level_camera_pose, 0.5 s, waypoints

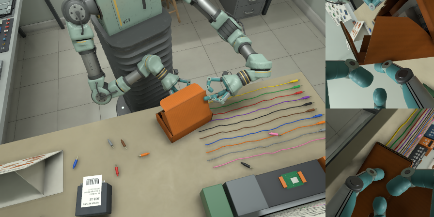R 55 898 563, 67 56 -48, 35 -82 -46, 10, tips 0 -1 147, 16 10 108, -16 9 108. L 135 774 480, -87 40 -28, 36 91 19, 10, tips 0 -1 146, 16 -10 108, -16 -9 108. Base. Camera 944, -6 87 49, 100 7 0
R514724391567556452535418454010t500500500i500500500m500500500 L534694370413540472536591519010t500500500i500500500m500500500 B500500500

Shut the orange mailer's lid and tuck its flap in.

Rt500502499i501499500 L532703373413540471536591519011t500503501
